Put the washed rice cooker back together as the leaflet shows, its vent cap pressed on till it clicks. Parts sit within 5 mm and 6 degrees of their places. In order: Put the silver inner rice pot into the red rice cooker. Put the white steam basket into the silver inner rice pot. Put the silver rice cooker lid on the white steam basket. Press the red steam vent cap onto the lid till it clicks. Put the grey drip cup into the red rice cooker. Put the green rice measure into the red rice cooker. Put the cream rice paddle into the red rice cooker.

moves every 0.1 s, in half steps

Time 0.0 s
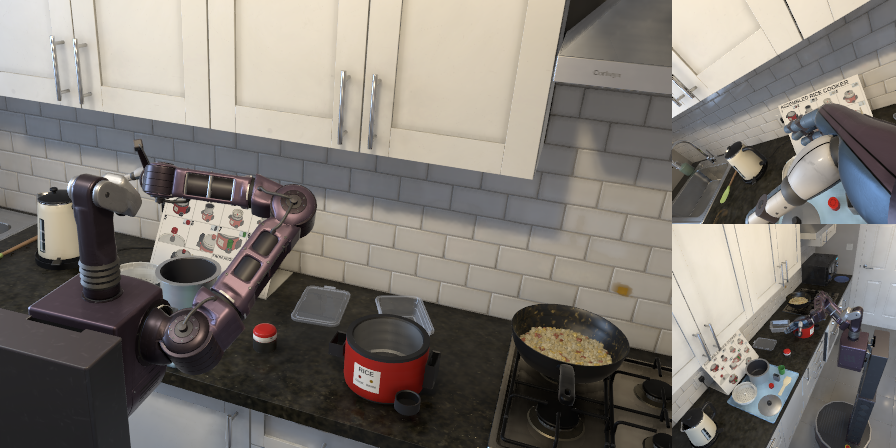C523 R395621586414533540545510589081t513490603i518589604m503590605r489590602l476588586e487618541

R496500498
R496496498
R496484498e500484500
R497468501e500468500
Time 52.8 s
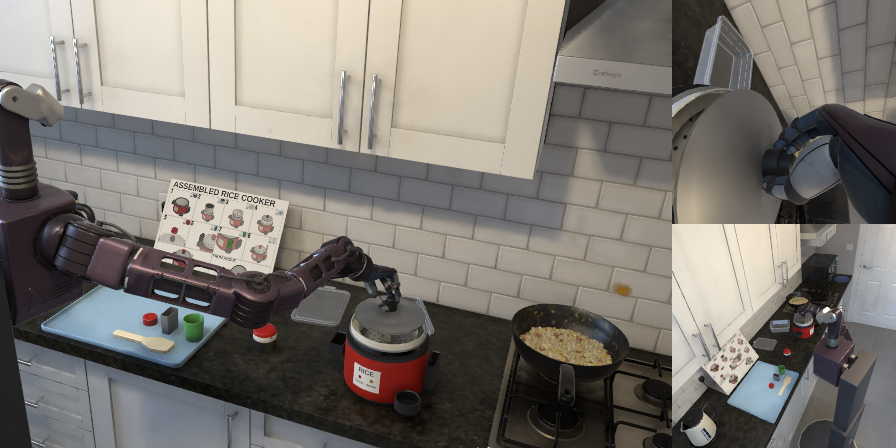C523 R542688579549584478552492585026t512519604i520557605m505558605r491536547l482535543e470652514

hold
R494494500
hold
R496494498
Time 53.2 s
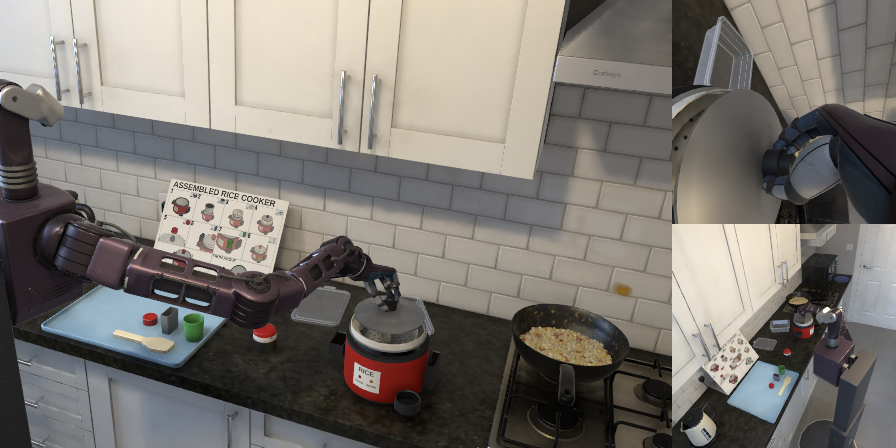C523 R542688579549584478552492585026t512519604i520557605m505558605r491536547l482535543e470652514

hold
hold
hold
R496512498502500501500
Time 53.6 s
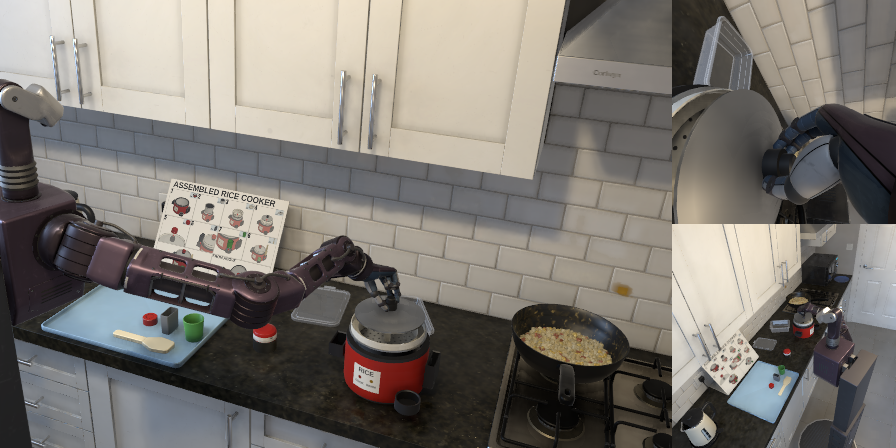C523 R542688579549584478552491585026t512519604i520557605m505558605r491536547l482535543e470652514

R497526497501500503500
R496528498
R498524499
R496522500
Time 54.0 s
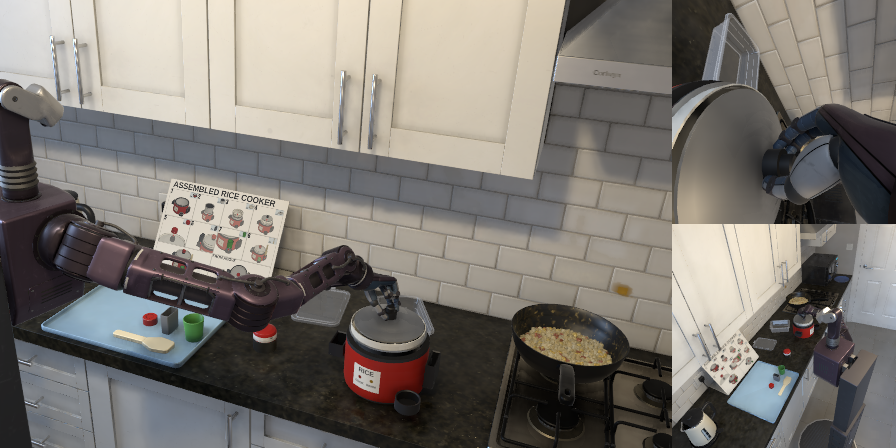C523 R543694579548585478552492585026t512519604i520557605m505558605r491536547l482535543e470654515

R496520500
R496512500
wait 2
Rt501508499i500497500m500496499
R496496498t501500500i500499500m500499500
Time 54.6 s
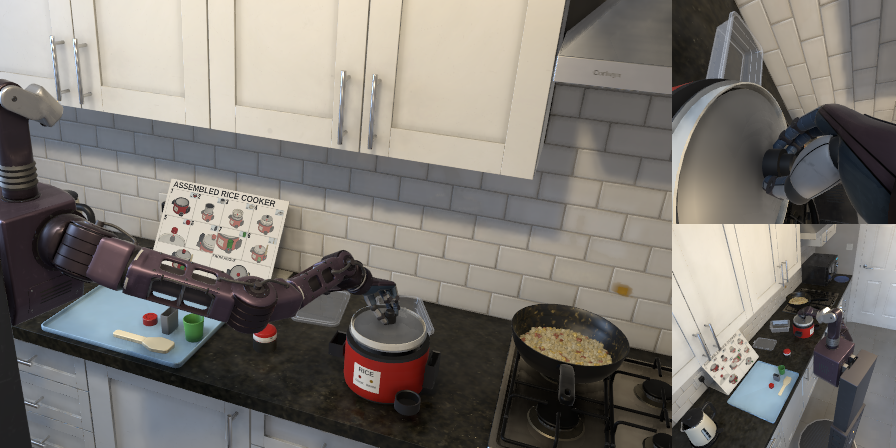C523 R542697579548585479552492585026t512519604i520558605m505558605r491536547l482535543e469655515

Rt500498500i500502500m500502500
Rt500496500i500504500m500504500
Rt500493500i500509500m500509500r500500501l500500501
Rr500498505l500499503
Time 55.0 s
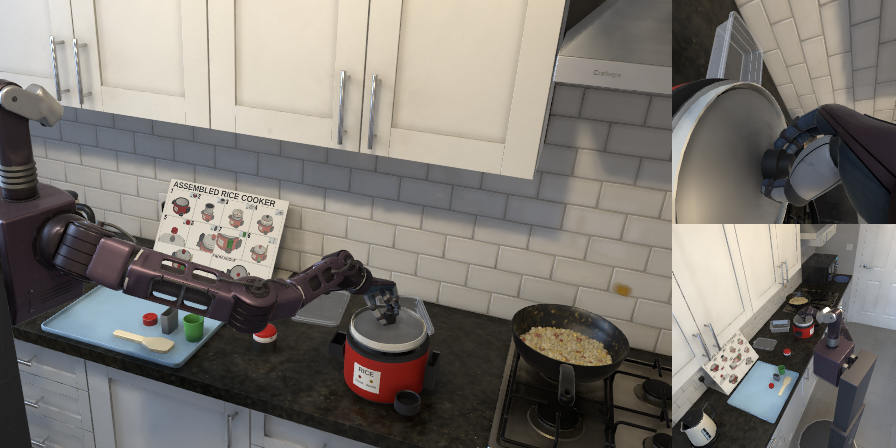C523 R542696579548585479552492585035t512515605i520562605m505563606r491536547l482535543e469655515

Rt500496500i500505500r500499504l500499502
Rt500499500m501501500r500499506l501498504
R497494501t500498500i500502500m501502500l500500503
R496476500i500502500r500499504
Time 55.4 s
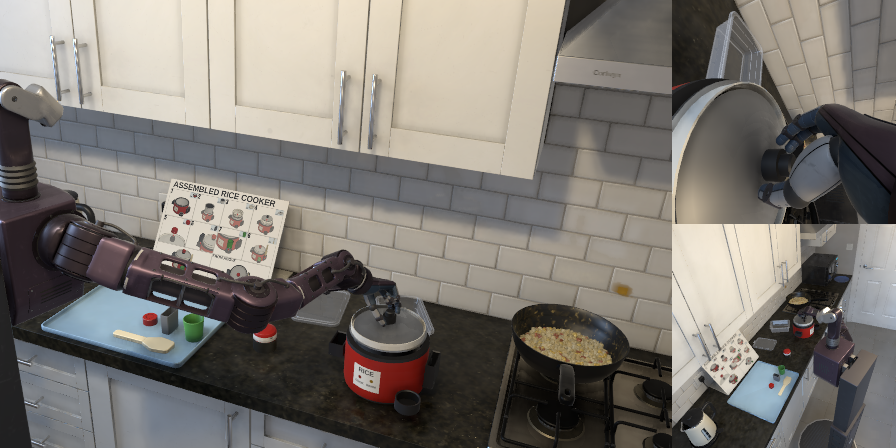C523 R542696579548585479552492585044t512511605i520567605m505568606r491534553l482533547e469655515

R488458502500498500500t500495500i500505500m500505500r500500502l500500501e507480490
R460464512500490500500t500495500i500505500m500505500r500500501l501500501e506482476
R429482520500482500500e502492464
R405500525500478500500i500502500
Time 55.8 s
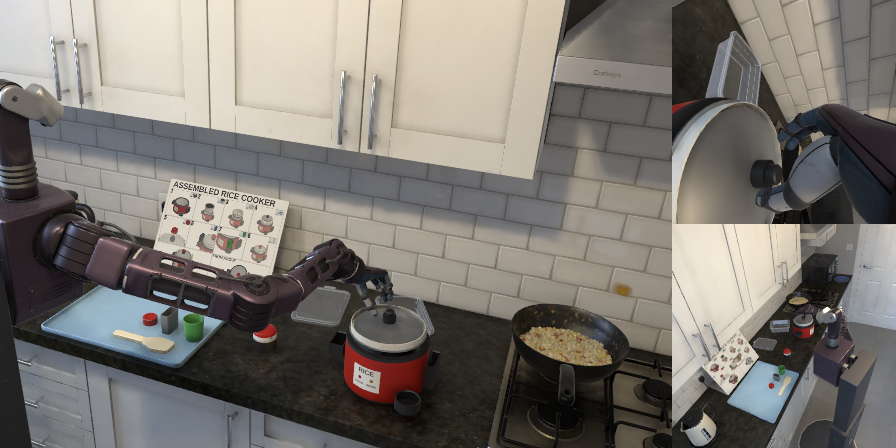C523 R535690581550585482546492588054t512506605i520573605m506573606r491534555l482534549e470652510

R395508527499476502500l500500501
R392512528499476502500
R392514530499474502500l500499501
R392516530497474501500
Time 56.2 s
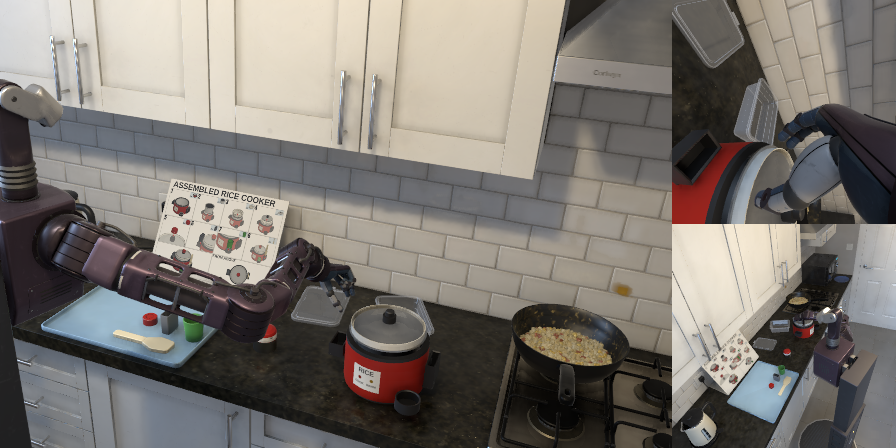C523 R514692587552585491530492595056t512505605i520573605m506574606r491534555l482533550e469654504

R392516530497474501500
R392514530499474502500
R394514529499476502500
R396512530500476500500
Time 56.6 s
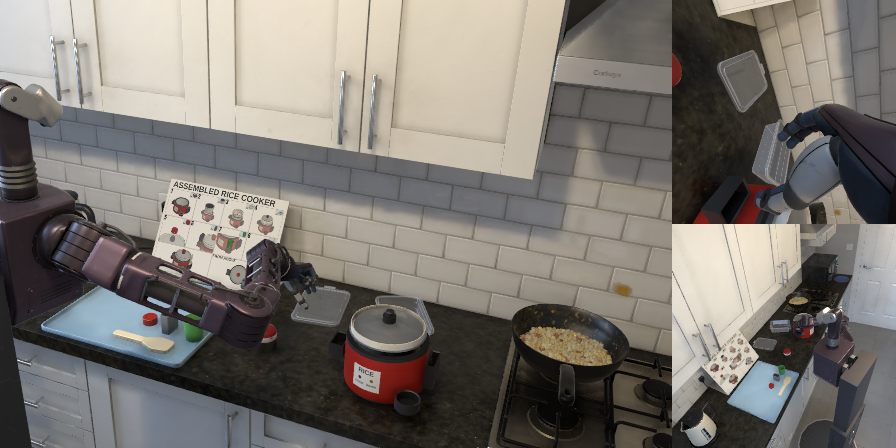C523 R491695594553585499512493599056t512505605i520573605m506574606r491534555l482533550e468657504

R394514529500474500500e496514514
R394514529499474502500
R394512529497474501500
R394514529497474501500
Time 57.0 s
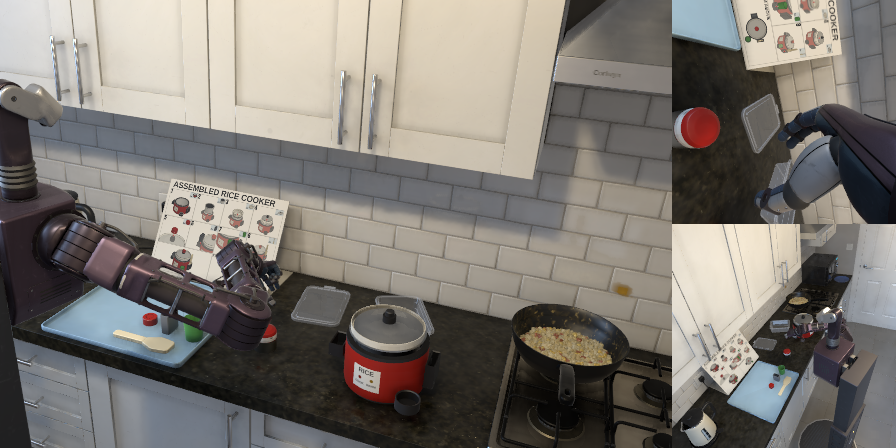C523 R469698600552585509494494600056t512505605i520573605m506574606r491534555l482533550e467661509

R394514529499476502500
R394514531499476502500
R394514529500474500500
R394514529500474500500
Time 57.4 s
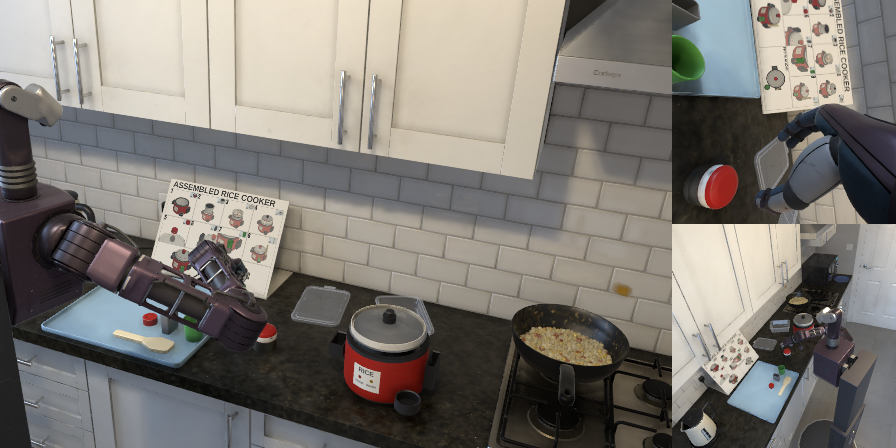C523 R447701607549585517476494597056t512505605i520573605m506574606r491534555l482533550e463668518

R394516529498474499500
R398516531498474499500e475526555
R396518530499474502500e472524556
R396518530499474502500e469524554
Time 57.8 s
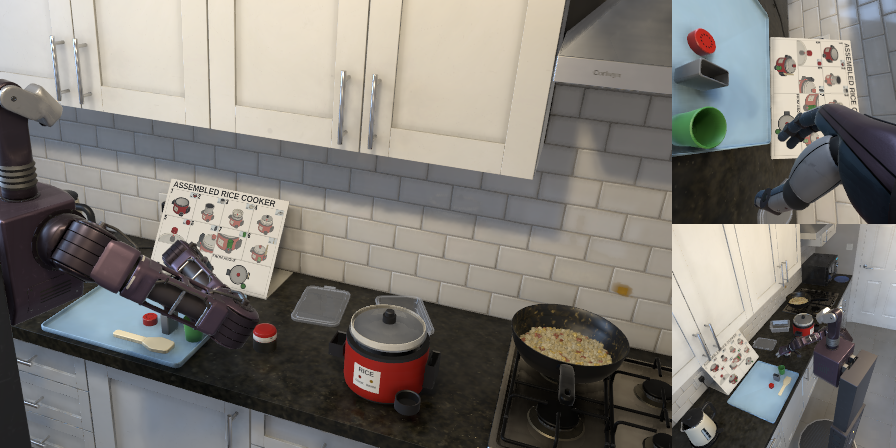C523 R426705613545586525458495591056t512505605i520573605m506574606r491534555l482533550e458675530

R396520530499474502500
R399524529500474500500
R397526528500472500500
R399530529499470502500
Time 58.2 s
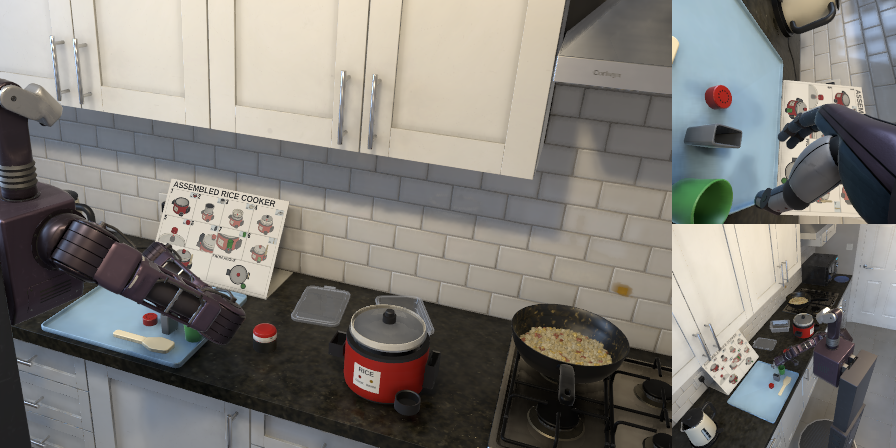C523 R404710620539586533441496581056t512505605i520573605m506574606r491534555l482533550e449680541

R402534530497470501500
R410542529498470499500
R422548526500472500500
R447550519499478502500
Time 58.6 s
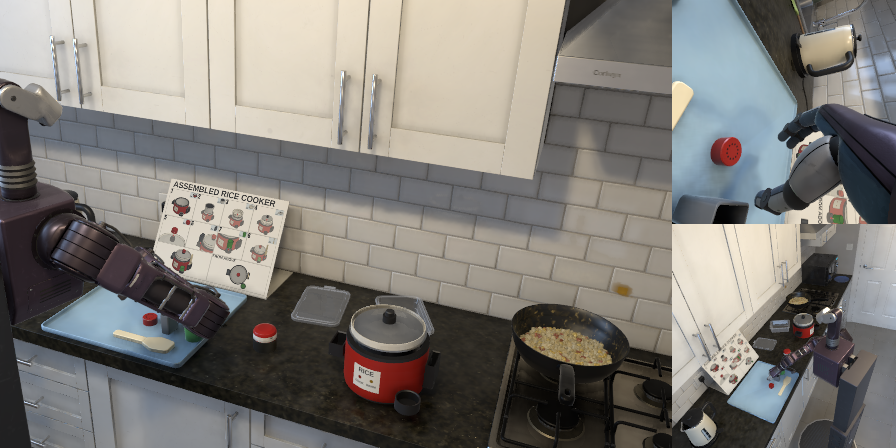C523 R385719626532586540425497566056t512505605i520573605m506574606r491534555l482533550e439684550

R472542510499484502500
R490526504
R498510499502496501500
hold
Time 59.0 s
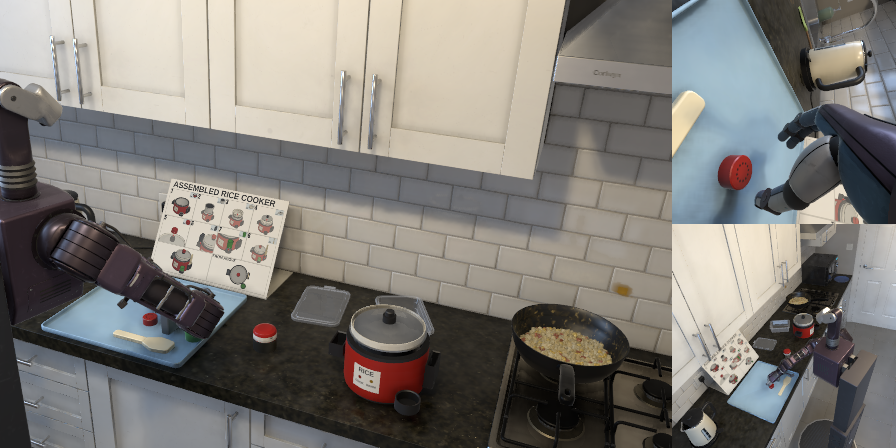C523 R381725628528586542421496561056t512505605i520573605m506574606r491534555l482533550e437685551

R500500500500500500500
R499502502
R502522505
R505542509t500501500m500499500
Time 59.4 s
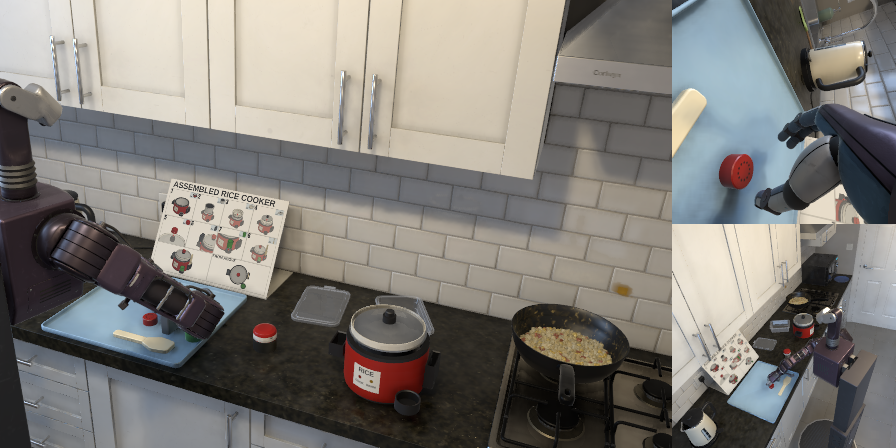C523 R382726628528586542421496561056t512505605i520573605m506574606r491534555l482533550e437685551

R506552511498500499500t501507500i500497500m500496499e491506501
R506550511t500504500i500496500m500495500
R504546510t500504500i500495500m500495500
R503540508t500501500i500500499m500499500
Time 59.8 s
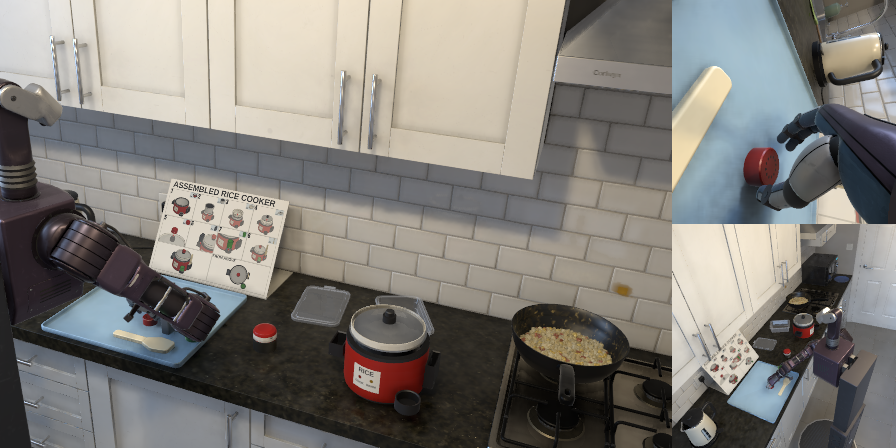C523 R383737631528587541421497561047t513509605i520570605m506569605r491534555l482533550e434687551

R503522503t500508499i500497500m500497499l500500499
Rt500502500m500499500l501500500
R498500499t500507499i500495500m500495499l501500500
Rt500503500i500496500m500496500
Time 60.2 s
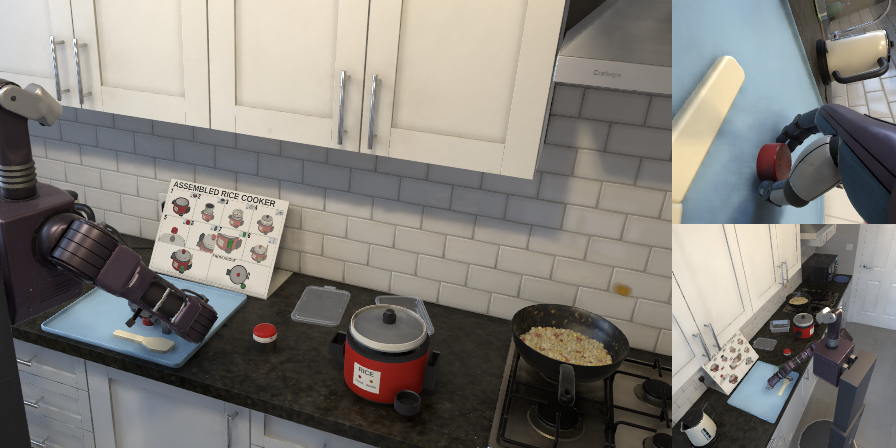C523 R384740631528587541420497561040t513514604i520566605m505566605r491534555l482533550e433688551

Rt500504500i500495500m500495500
Rt500498500i500495500m500501500
Rt500504500i500499500m500499500
Rt501514498i499496499m500495499r500500498l500500498
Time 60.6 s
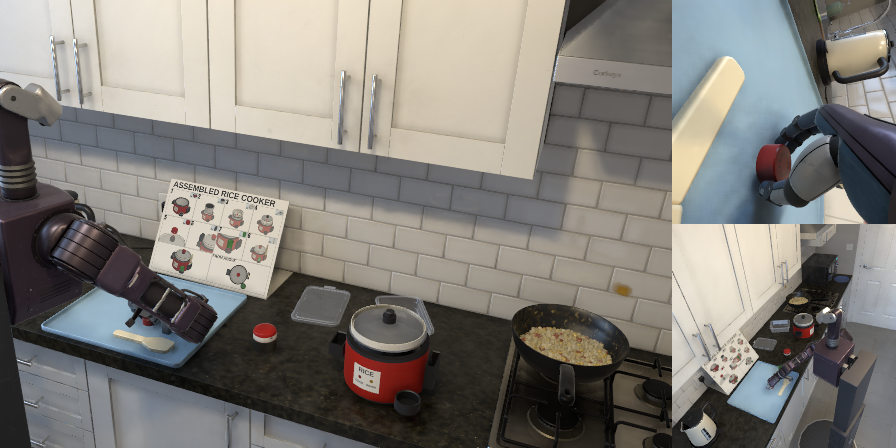C523 R384740631528587541421497561038t512514604i520563605m505565605r491534555l482533550e433688551

Rt502523495i499492499m499490498
Rt502522494i499490498m499490497r500500498
Rt502522494i499487498m500488497r500500498l501500498
Ri499487497r500500498
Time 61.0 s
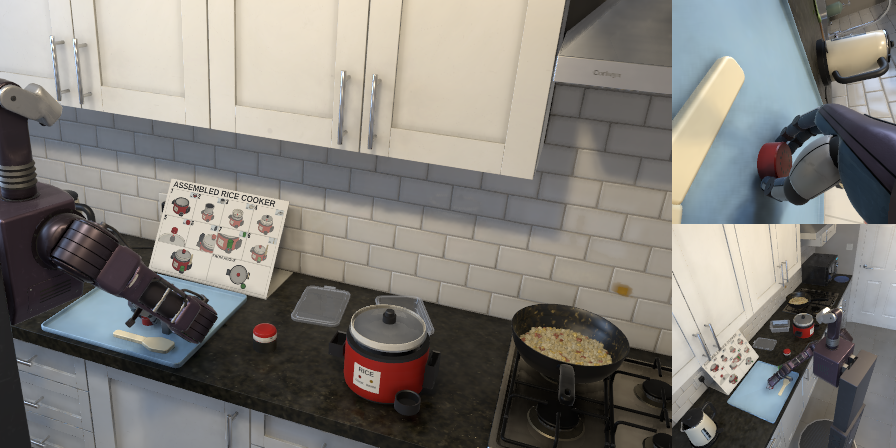C523 R384740631528587541420497561033t513518604i520564605m505564605r491534553l482533548e433688551

Rr500500498l501500498
Rr500500498l500500498
hold
Rr500500498l500500498
hold
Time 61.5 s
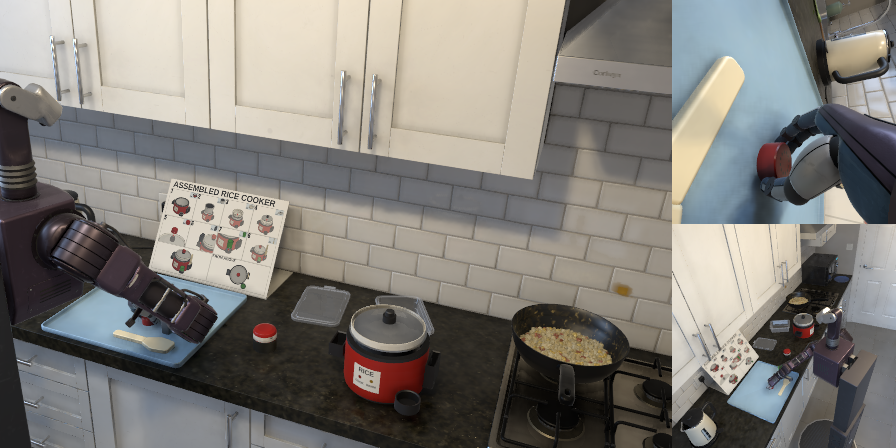C523 R384740631528587541420497561033t513517604i520563605m506563605r492534550l482533545e433688551

R500502500
Rr500501498l500501499
hold
hold
R499476502500502500500
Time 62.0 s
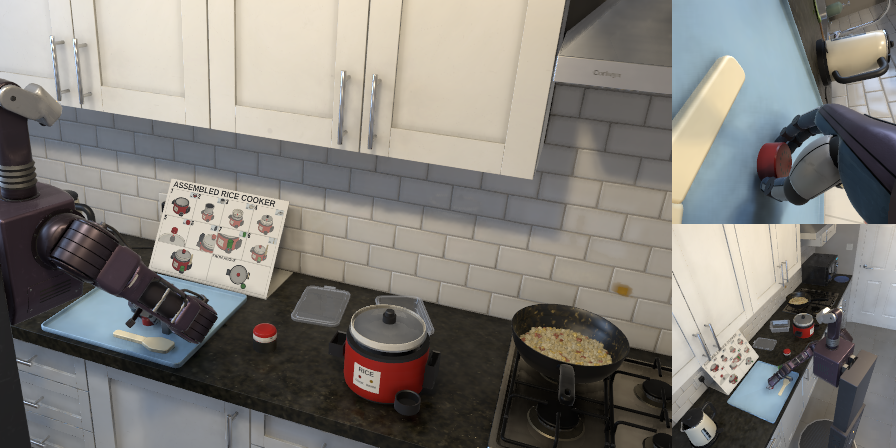C523 R384740631528587541420497561033t513517604i520563605m506563605r492535548l482534543e433688551

R500450500500504500500
R510424496500512500500
R525410491500520500500
R550414484500526500500
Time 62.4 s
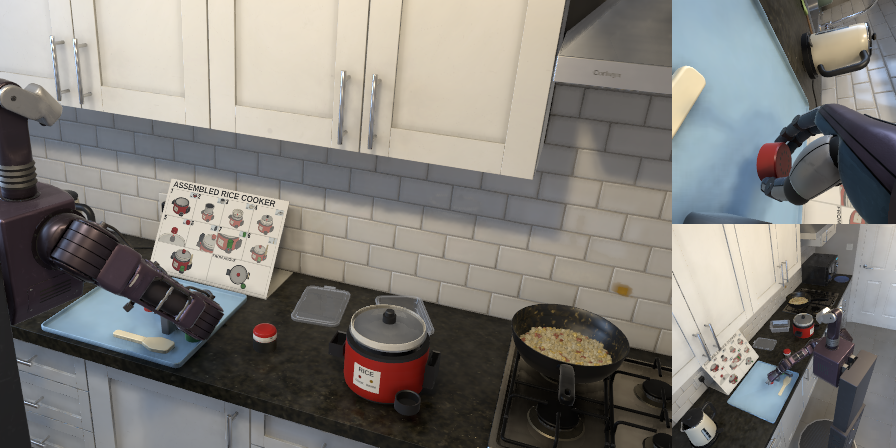C523 R387726630531587539426496567033t513517604i520563605m506563605r492535548l482534543e437685550

R570424478501530498500
R585438473501530498500e550474469
R590448471500528500500
R596454469498528499500
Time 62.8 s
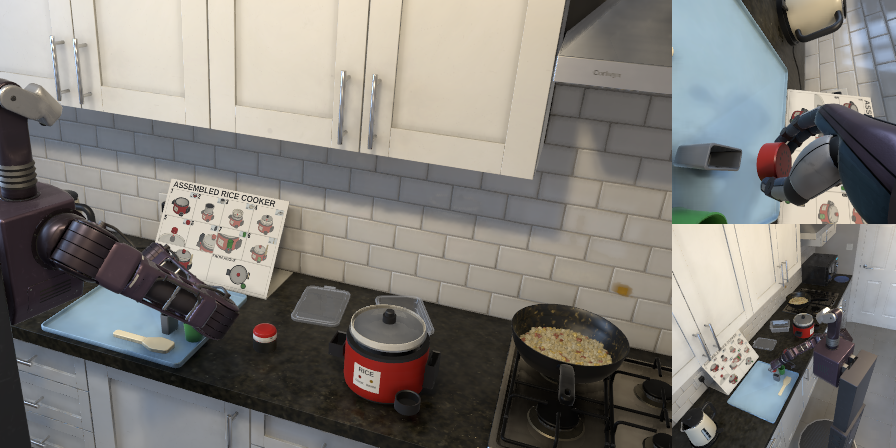C523 R404712625538587532441496581033t513517604i520563605m506563605r492535548l482534543e447680544

R598458468498528499500
R598464468500528500500
R598468468500526500500
R598470468498526499500
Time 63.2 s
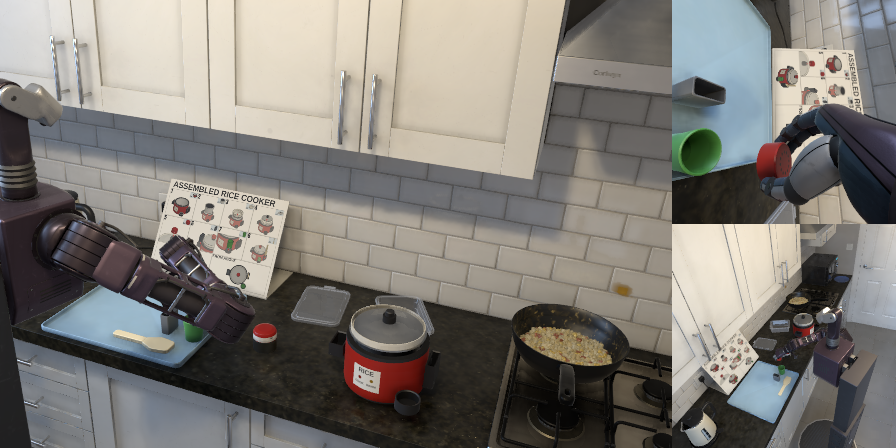C523 R426704617543587524458496591033t513517604i520563605m506563605r492535548l482534543e457674533

R600470468499526497500
R600472468501524498500
R598476468500524500500e531460448
R601476467500524500500
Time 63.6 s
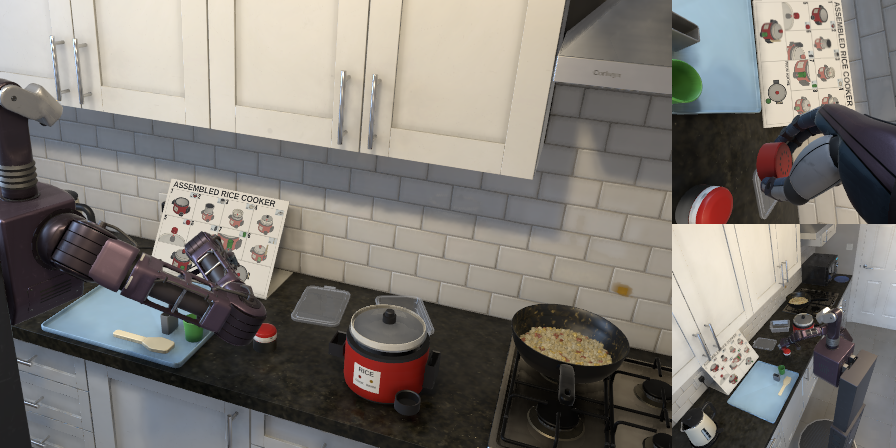C523 R447699610547587515475496597033t513517604i520563605m506563605r492535548l482534543e464667522

R603476467501524498500
R603476467499524497500
R600478468498524499500
R600478468500524500500
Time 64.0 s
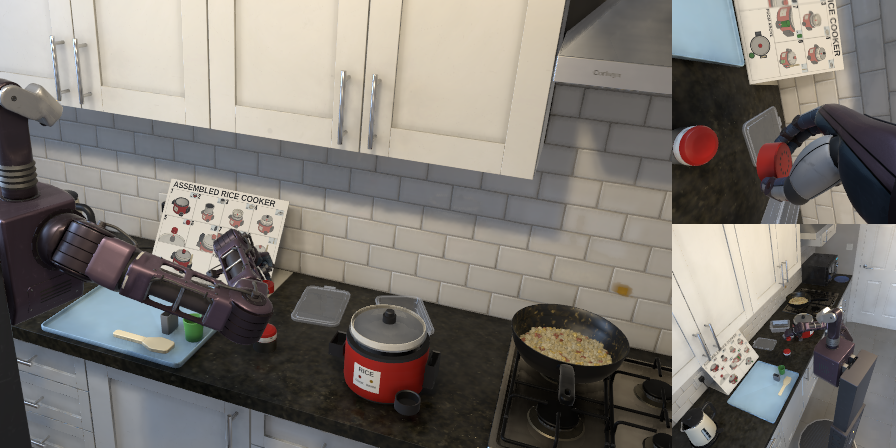C523 R470694603549587506492497600033t513517604i520563605m506563605r492535548l482534543e467660513

R600476468500526500500
R601478467501526498500
R601478467501524498500
R601478467500524500500
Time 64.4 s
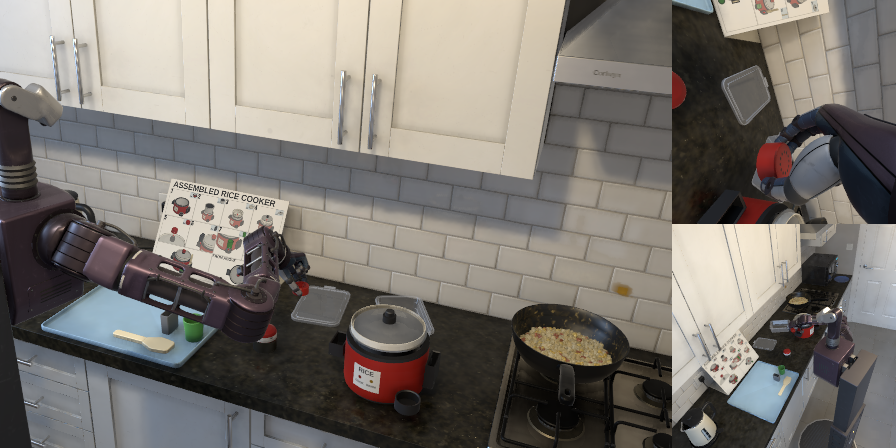C523 R492689596550587498511496599033t513517604i520563605m506563605r492535548l482534543e469655507

R601478467498524499500
R603478467499524497500
R603480467501526498500
R603482467501526498500e506484511
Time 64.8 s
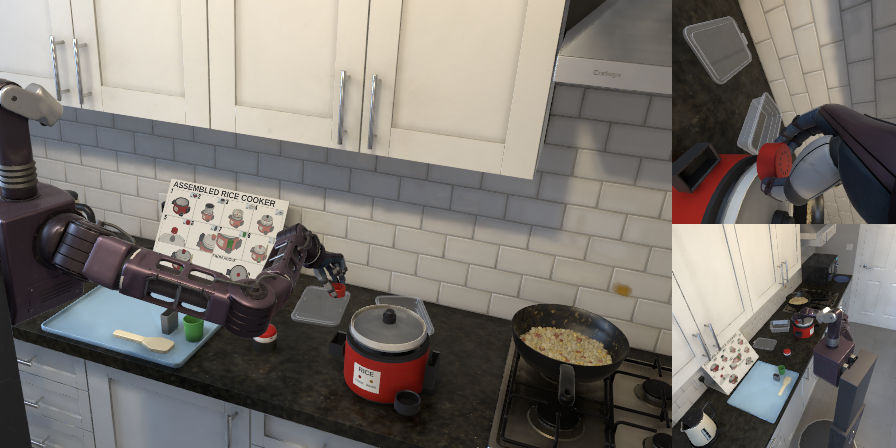C523 R514685588548587489528497596033t513517604i520563605m506563605r492535548l482534543e470652506

R603484467501526498500
R600488468501526498500
R592494472498526499500
R573502476498522499500
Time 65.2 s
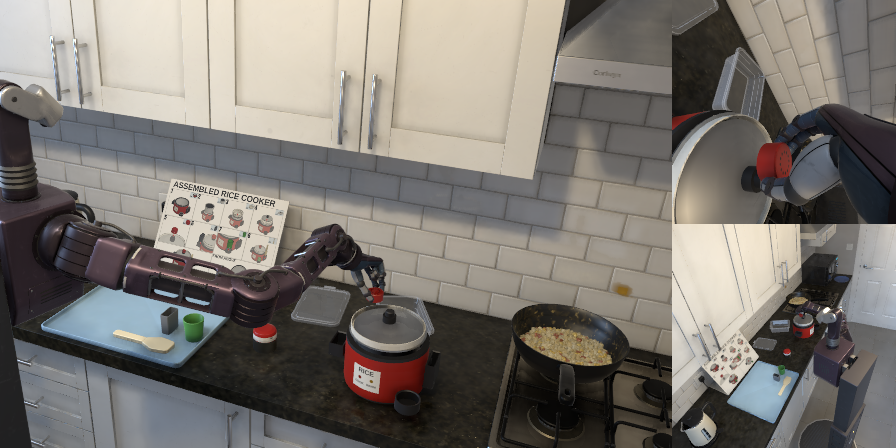C523 R536683581545587480546497589033t513517604i520563605m506563605r492535548l482534543e471649513

R546510485499516497500
R520508493
hold
R496498500501500498500
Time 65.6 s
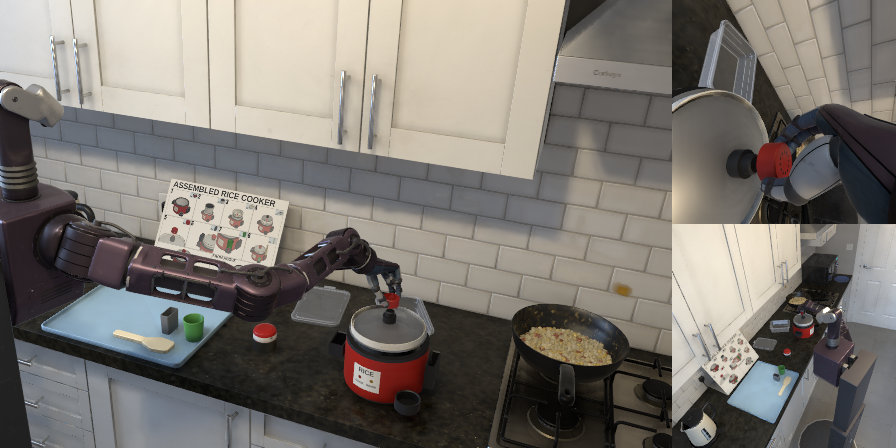C523 R542685579544587476552497585033t513517604i520563605m506563605r492535548l482534543e471650516

hold
R498500499t502527491i498486497m499486495r500501499l500501500
R499508497499500502500t504537484i498480495m499481493
R497518497498500504500t504539482i497479494m499480492
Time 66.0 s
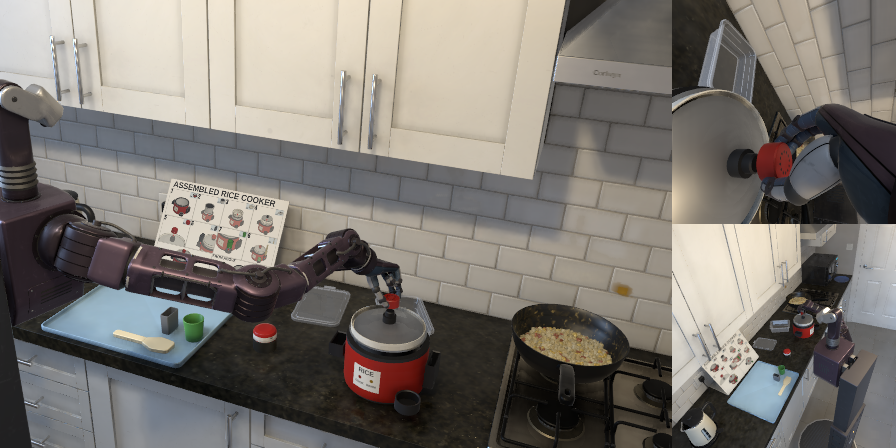C523 R543686579544587476552497585032t513518604i520563605m505563605r492535547l482535543e471650516

R495522496t505539482i497478494m499479492r500501500
R496522498
R496522500
R496524500
